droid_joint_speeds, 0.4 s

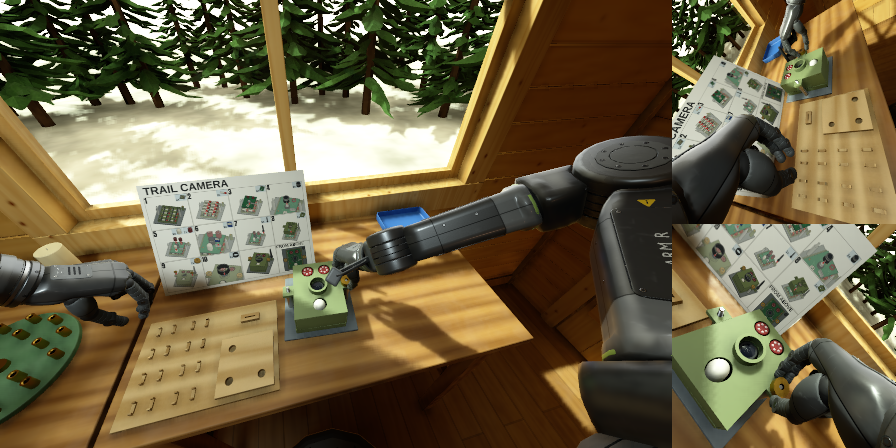R joints 111 42 -126 125 46 -52 84, 431 -124 84, 0 0 -100, 95 31 0, 22, tips 15 27 125, 24 64 126, 6 65 126, -10 40 66, -22 39 60. L joints 96 83 -89 119 108 -60 -28, 379 290 172, 0 1 -100, -51 86 0, 13, tips 15 -33 125, 24 -61 126, 7 -61 126, -10 -41 66, -22 -39 59. Torso joints 294. Base. Camera 95 -18 566, 74 -17 -65, -22 -98 1

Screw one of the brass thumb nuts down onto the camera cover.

[-0.01, -0.01, 0.02, 0.00, 0.00, -0.05, 0.05, 0.94, 0.002, 0.030, -0.008, -0.001, -0.008, -0.004, 0.000, -0.005, -0.004, 0.000, 0.000, -0.006, 0.002, 0.000, -0.008, 0.00, 0.00, 0.00, 0.00, 0.00, 0.00, 0.00, 0.87, 0.000, 0.000, 0.000, 0.000, 0.000, 0.000, 0.000, 0.000, 0.000, 0.000, 0.000, 0.000, 0.000, 0.000, 0.000, 0.000, 0.000, 0.000, 0.000]
